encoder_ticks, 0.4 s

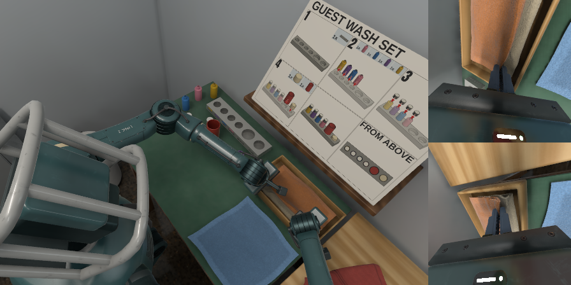R joints 97 47 -114 98 -116 53 -27, 578 -241 49, 51 1 -86, -86 1 -51, 4. L joints 87 3 -101 75 60 -71 -11, 578 -46 50, 51 0 -86, -86 1 -51, 4. Torso joints 281. Base. Camera 112 -287 939, 38 44 -81, 79 -61 4
3151,2588,756,3164,727,2655,1742,4,3042,2086,900,2898,2728,1244,1928,4,281,0,0,2048

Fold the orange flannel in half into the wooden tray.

3151,2584,756,3157,749,2663,1726,0,3039,2083,906,2886,2745,1241,1911,0,281,0,0,2048
